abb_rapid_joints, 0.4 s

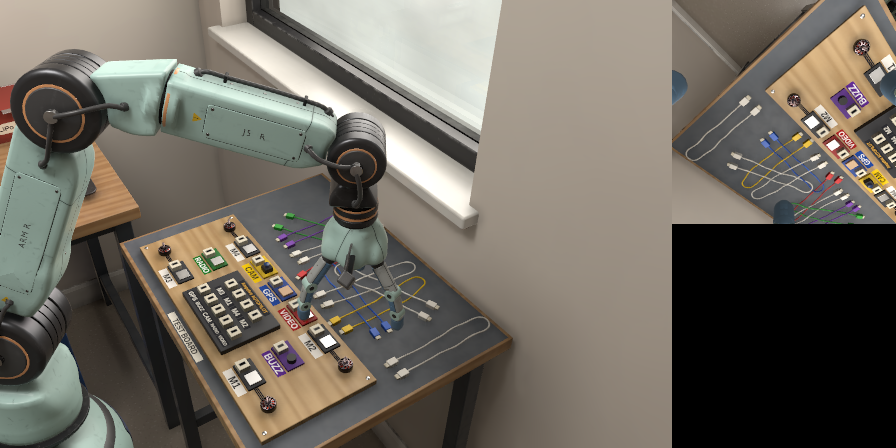R joints 55 11 90 8 73 -144, 282 -374 280, 0 0 -100, 5 100 0, 137, tips 0 -77 147, 66 38 147, -66 38 147. Torso joints 228. Base. Camera -279 -744 934, 64 46 -61, 58 -81 0
MoveAbsJ [54.7,11.4,89.7,8.4,73.4,-144.1], vmax, fine, tool0;
g_MoveTo 137.5;
Set_thumb [0.0,-76.9,147.1];
Set_index [66.4,38.3,147.2];
Set_middle [-66.4,38.3,147.2];
Set_torso [227.5];
Set_base [0.0,0.0,0.0];

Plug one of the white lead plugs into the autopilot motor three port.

MoveAbsJ [49.2,10.2,91.2,7.7,72.4,-115.5], vmax, fine, tool0;
g_MoveTo 106.5;
Set_thumb [0.0,-64.0,146.9];
Set_index [50.8,29.1,147.0];
Set_middle [-50.8,29.1,147.0];
Set_base [-0.1,0.0,0.0];
